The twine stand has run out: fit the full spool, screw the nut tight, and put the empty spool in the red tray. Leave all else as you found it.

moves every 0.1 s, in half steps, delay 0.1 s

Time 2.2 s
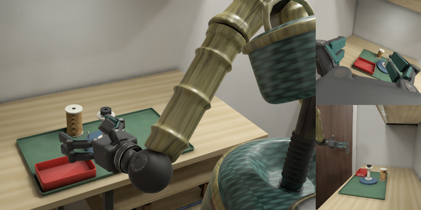C530 R467639445434514574574499567112e568556473

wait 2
R496500499
R490502500497498500500
R483504502497496500500e502500501
R479504504496494502500e502496497
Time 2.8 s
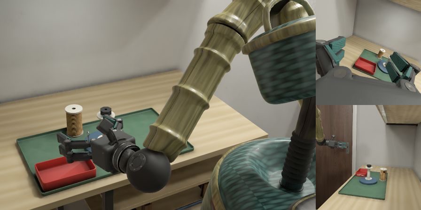C530 R465639445433515573574500568112e568556473

R473504502494492501500e503498500
R466504501494490501500e502500501
R462506503494488501500e502500501
R456506504492486501500e502500501
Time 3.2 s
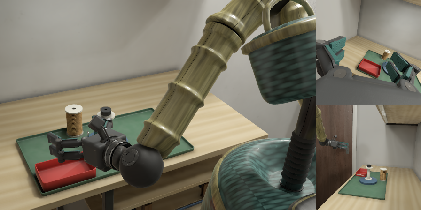C530 R459640446428517568569503572112e568556473

R454506504492486501500e500500503
R448506505492484501500e500500503
R447506507490482500500e503500502
R444506507490480500500e505500504
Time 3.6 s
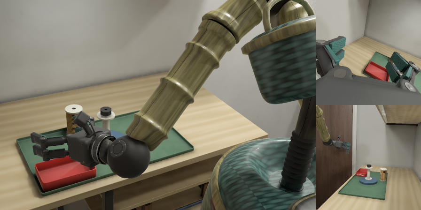C530 R448642447421521558561508579112e568556473

R443506509491478498500e505500504
R443506509492476497500e505500504
R444506510492476497500e504500505
R447506512491476495500e502500504
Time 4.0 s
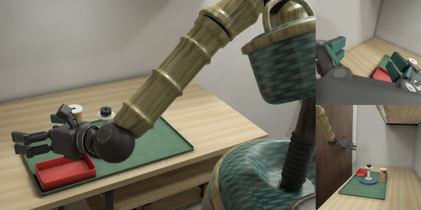C530 R435643449413525543547513587112e568556473

R449506516492474494500e504500505
R453508519495474491500e504500505
R458510521496474489500e502502504
R463512525494474488500e503500502
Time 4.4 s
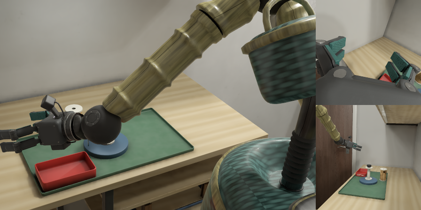C530 R424645452409532525531515594112e568556473

R471512528497474485500e503500502
R477514533498476483500e502500504
R485516536499478482500e502500504
R494518541500478480500e502500501
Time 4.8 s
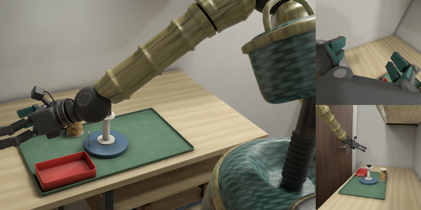C530 R418648459410542507515514598112e568556474

R502518547500478477500
R508520552502480474500
R517520556504484472500
R524520557505486471500e501498493
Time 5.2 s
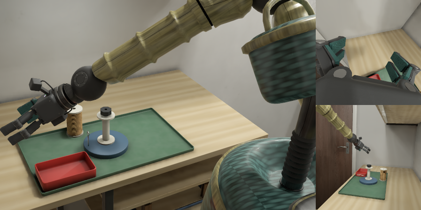C530 R418652470419558494501512599112e568556475

R532518563503486470500e502500501
R539518571504488468500e501498498
R545514570504492468500e500498497
R550510569504494468500e499498494
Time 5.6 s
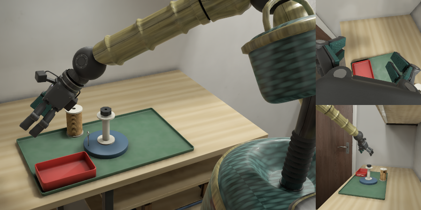C530 R426657484435575489494509599112e569556475

R555506570506494466500e499498494
R556504571507496468500e498498496
R557502570506500469500e496498495
R560496567506500469500e496498495
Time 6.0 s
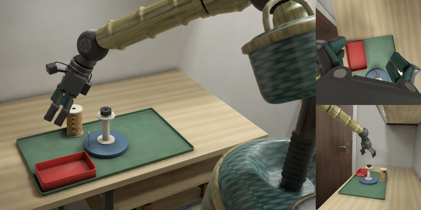C530 R438658500455589490492507599112e569556475

R561492562506502469500e498498496
R559490558505502471500e498500496
R555488553505502474500e496500495
R553488549506504476500e496500495
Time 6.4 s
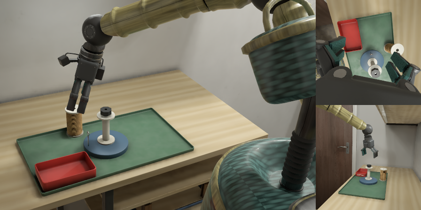C530 R452656514475597494494504600112e570556475

R550486544504504478500e497498498
R543486539503504480500e496500499
R537486534503504482500e495500496
R533490526504504485500e497502498
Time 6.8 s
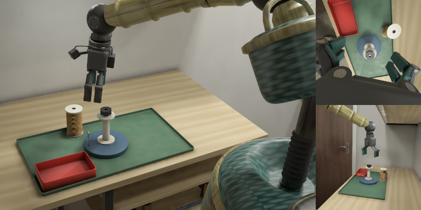C530 R462653524491600498498502600112e570556475

R525490520504504488500e497500498
R521492516503502490500e496500499
R514494511501502493500
hold
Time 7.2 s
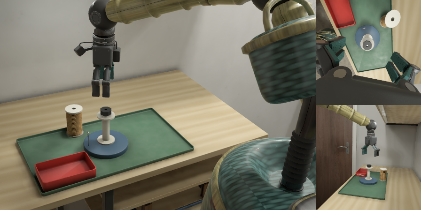C530 R468651528499600500500500600112e570556475

R502498501
hold
hold
R501504498500500500479
R502522497500508500500
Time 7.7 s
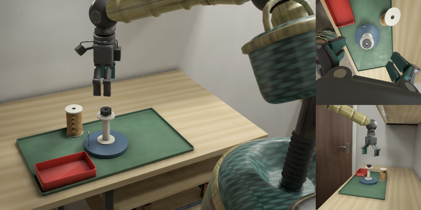C530 R468651529500600500500500600112e570556475

R504544495500518500460
R502566494500530500460e483510499
R504574495501536498480e489516517
R504560498500526500500e493516519
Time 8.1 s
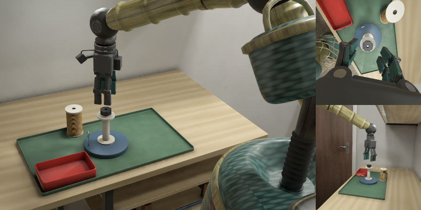C530 R469660528500600500514500599058e567557474

R501538498500512500500e493510509
R500522497
R498512499500500500468
hold
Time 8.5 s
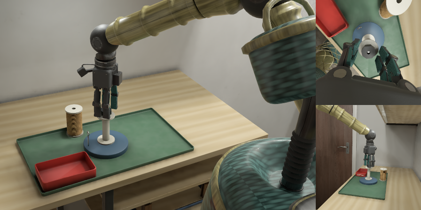C530 R469670527501600500526500597054e565560477

hold
hold
hold
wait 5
R501500498502486501500
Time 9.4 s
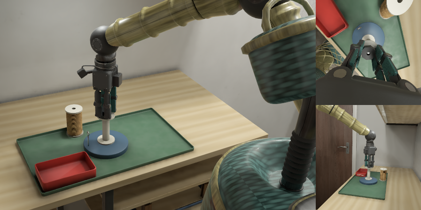C530 R469671528500600500526500597032e565560477

R501502498502470501500
R501504498500450500500
R500504497500432500500e527516546
R500504497500416500500
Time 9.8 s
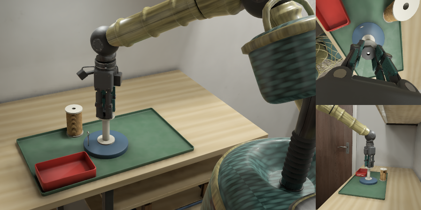C530 R469671528500600500505500600032e567561481

R500504497500408500500e534528557
R500504497500404500500
R500504497498404499500e532534557
R500504497498404499500
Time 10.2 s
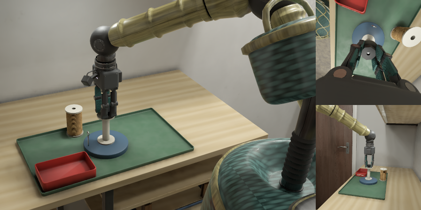C530 R469671528500600500442500581032e575566492

R500504497498404499500e527538556
R500504497498402499500
R500504497498402499500e524542551
R500502497498404499500
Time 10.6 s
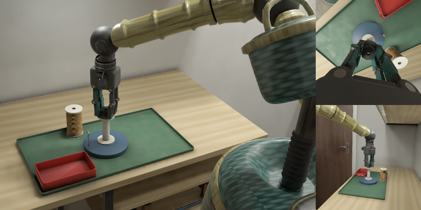C530 R469670528500600501402499522032e581573503

R500502497497404498500e517544543
R500502497497404498500
R500502497498408499500e511544539
R498500496498428499500
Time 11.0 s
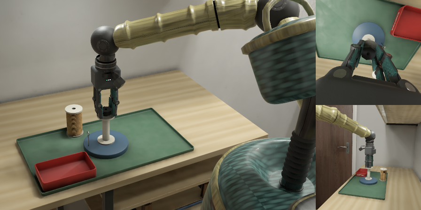C530 R469670528499600500413500452032e586581512

R500500497500452497500
R498500496500476497500
hold
hold
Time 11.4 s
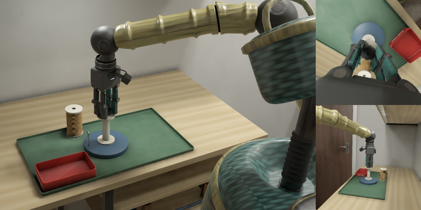C530 R470670528500600500437500422032e587586517

R500500497500472500500e503516512
R500500497500442500500
R498500499500416497500e506536525
R498500499500398497500
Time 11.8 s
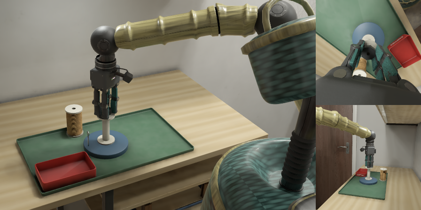C530 R470670528499600500455500411032e588589519

R498500499500394500500e508544529
R498498499500396500500
R498498499500396500500e504542524
R498498499500396500500
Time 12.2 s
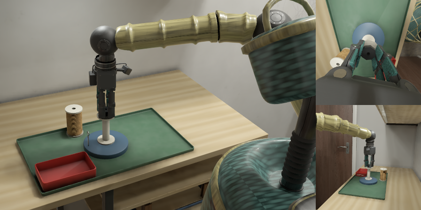C530 R470670528500600500531500405032e589598524

R498498499498394499500e501540521
R500498500498394499500
R500498500498396499500e499538517
R500498500498396499500e498540516
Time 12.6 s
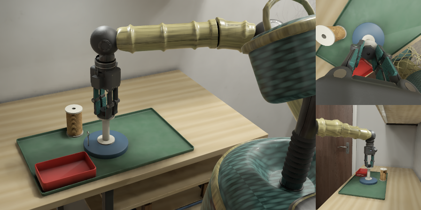C530 R470670528500600500590500456032e590606529

R498498499498396499500e497536513
R498498499498396499500e496534512
R498498499500396497500
R500498500500396497500e495528509
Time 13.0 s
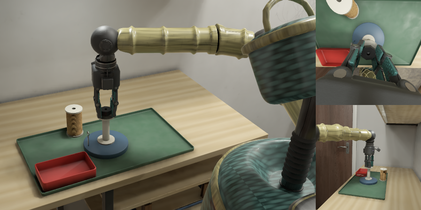C530 R470670528499600500594501534032e591614532

R500498500500396497500e494534511
R500498500500396497500
R500498500501406498500e494520505
R498498499501430498500
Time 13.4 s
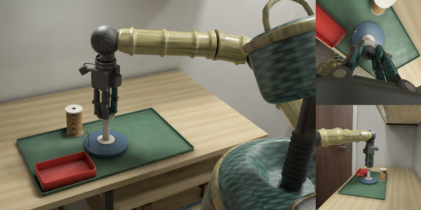C530 R470670528499600500542501591032e590620534

R498498499501458498500
R498498499501480498500
hold
hold
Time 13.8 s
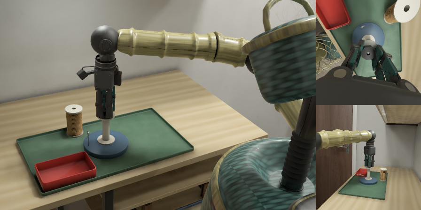C530 R470670528500600500507500600032e590622535

R500498500501502498518
hold
hold
R498500499
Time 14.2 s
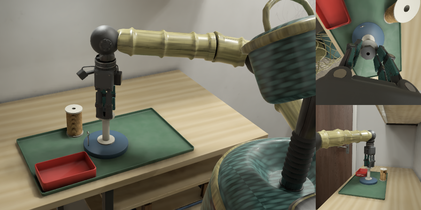C530 R470670528500600500507500600051e590622535

R498500499500502500500
R500500500500526500500e500502500
R500500500500558500500
R500500500500582500500e504482495
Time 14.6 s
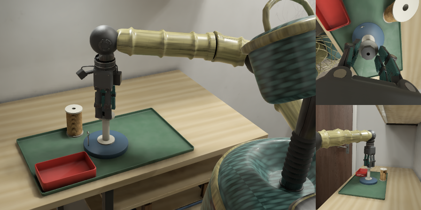C530 R470670528500600500515500599050e589622535

R501498498500596500500e502478494
R501500498502602501500e503474492
R500500500502602501500
R500498500500602500500e500472490
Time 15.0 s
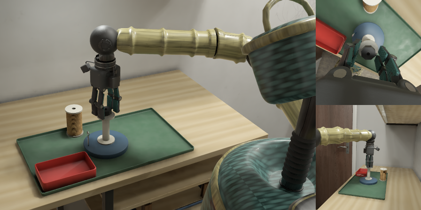C530 R470670528500600500575500566050e590617533

R498498499500604500500
R500500500500604500500e501470488
R501498498502602501500e501472488
R501500498502602501500
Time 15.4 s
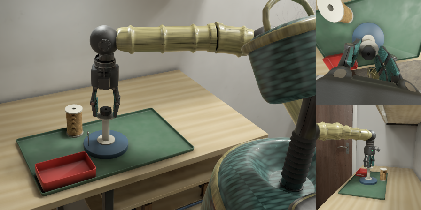C530 R469670528500600500600500493050e590610531

R500500500500602500500e499466484
R500498500500602500500
R500498500500602500500e496466482
R500498500500604500500
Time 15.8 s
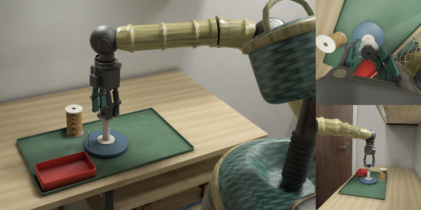C530 R470670528500600500566500425050e590602527

R500500500502606501500e496462479
R500498500502606501500
R501498498500608500500e492460474
R498498499500608500500
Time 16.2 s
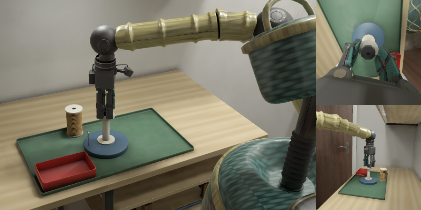C530 R470670528500600500492500400050e589594522

R498500499500608500500e489458469
R500498500500608500500
R500500500502608501500e487456462
R500498500502608501500
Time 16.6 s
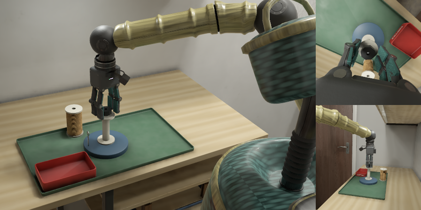C530 R469670528500600500421500439050e586584515

R501498498500608500500e483458457
R500498500500608500500
R500500500500606500500e477458452
R498498499502606501500e474460449
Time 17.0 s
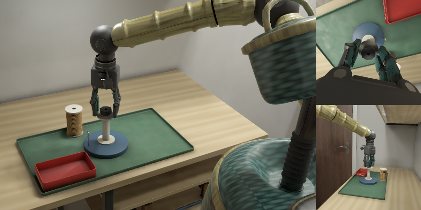C530 R469670528500600500402500517050e582575505

R500500500502608501500
R501500498500608500500e467464441
R500498500500608500500
R500498500500600500500e466472443
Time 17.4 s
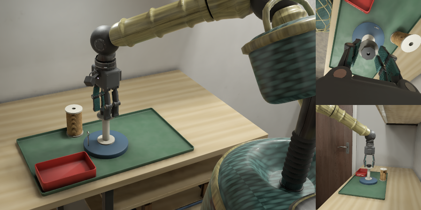C530 R469670527500600500446500584050e575566493

R500498500500578500500
R500500500502552501500
R500500500502526501500
hold
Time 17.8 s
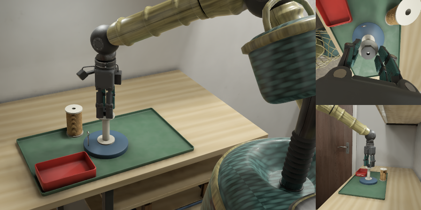C530 R469670528500600500503500600050e569561482

hold
R500500500500498500472
R500500500
hold
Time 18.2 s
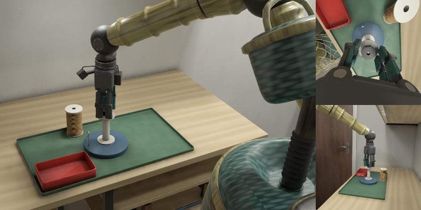C530 R469670527499600500507500600044e568561481

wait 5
R500502500
hold
hold
R500502500498474499500e513510523
R500502500498446499500
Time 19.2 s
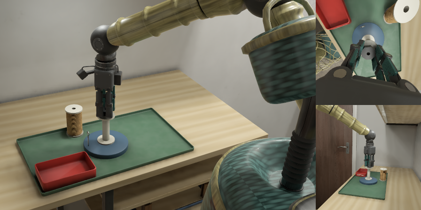C530 R469670528499600500506500600033e568561481

R500502500498422499500e531522552
R500502500498404499500
R500500500498398499500e537536564
R500500500498396499500
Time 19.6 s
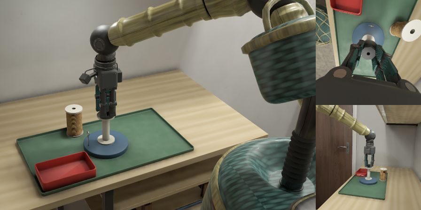C530 R469670528500600500453500588033e574565491

R500500500498396499500e532542560
R500500500498396499500
R500500500498396499500e526544555
R500500500498396499500
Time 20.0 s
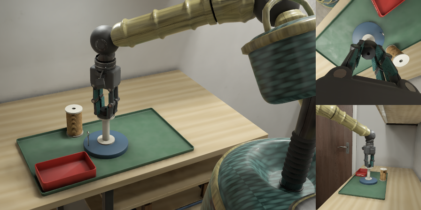C530 R469670528500600501404499528033e581573503

R500500500497398498500e517548546
R500500500498398499500
R500500500498396499500e512546540
R500500500500398497500e511548539
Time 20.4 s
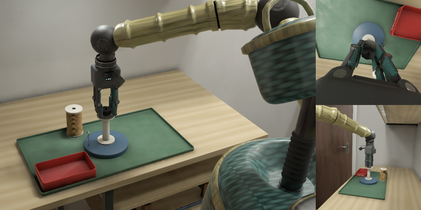C530 R470670528499600500412500452032e586582513

R500500500498398499500
R500500500500396500500e508542529
R500500500500396500500e508544529
R500500500500398500500
